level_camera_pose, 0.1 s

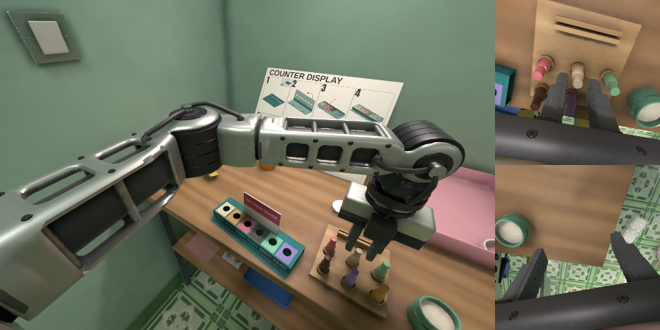R 406 274 76, -1 100 0, 98 1 -18, 76. L 208 336 204, 0 100 0, 84 0 -54, 24. Base. Camera 399, 0 59 81, 100 0 0
R602568269499600500598501482076 L552584301500600500584500446024 B500500500

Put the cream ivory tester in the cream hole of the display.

R601568269499600500598501482076 L552587301500600500584500446018
